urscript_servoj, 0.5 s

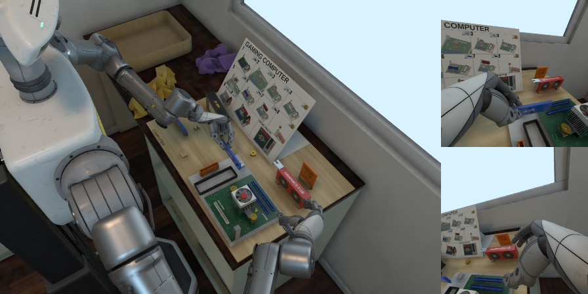R joints -1 66 -34 117 38 -15 79, 530 -304 185, 13 75 -64, 99 -17 0, 69, tips 12 8 134, 26 94 136, 7 94 135, -11 43 71. L joints 31 48 -76 112 -4 -35 115, 518 47 123, -4 -64 -77, -100 4 2, 2, tips 17 -41 134, 26 -59 136, 8 -59 135, -11 -47 60. Torso joints 887. Base. Camera 81 -602 1133, 33 51 -79, 84 -54 0
servoj([-0.0104, 1.1547, -0.5969, 2.0364, 0.6552, -0.2597, 1.3752]) # right
rq_move(84) # right
set_thumb([0.012, 0.008, 0.134]) # right
set_index([0.026, 0.094, 0.136]) # right
set_middle([0.007, 0.094, 0.135]) # right
set_ring([-0.011, 0.043, 0.071]) # right
servoj([0.5343, 0.8353, -1.3322, 1.9527, -0.0682, -0.6100, 2.0133]) # left
rq_move(251) # left
set_thumb([0.017, -0.041, 0.134]) # left
set_index([0.026, -0.059, 0.136]) # left
set_middle([0.008, -0.059, 0.135]) # left
set_ring([-0.011, -0.047, 0.060]) # left
set_torso([0.887])
set_base([0.000, 0.000, 0.0000])

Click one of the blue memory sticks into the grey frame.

servoj([-0.0125, 1.1545, -0.5959, 2.0374, 0.6542, -0.2588, 1.3751]) # right
set_thumb([0.011, 0.008, 0.134]) # right
set_index([0.025, 0.094, 0.136]) # right
set_middle([0.007, 0.095, 0.135]) # right
servoj([0.5853, 0.4962, -1.3727, 1.7549, -0.1033, -0.7472, 2.0006]) # left
rq_move(255) # left
set_thumb([0.018, -0.059, 0.128]) # left
set_index([0.024, -0.049, 0.132]) # left
set_middle([0.006, -0.050, 0.131]) # left
set_ring([-0.011, -0.046, 0.060]) # left
set_base([0.000, 0.000, 0.0001])
